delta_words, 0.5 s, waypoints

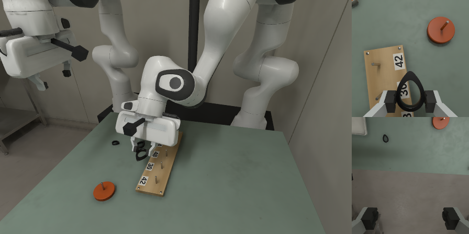R -321 174 469, 0 100 0, -16 0 -99, 80. L -106 391 425, -20 83 -51, -93 1 37, 34. Camera 1327, -1 54 84, 100 1 0

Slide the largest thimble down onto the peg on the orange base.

R right 0 L left 87 down 10 near 69 cw 12 close 34
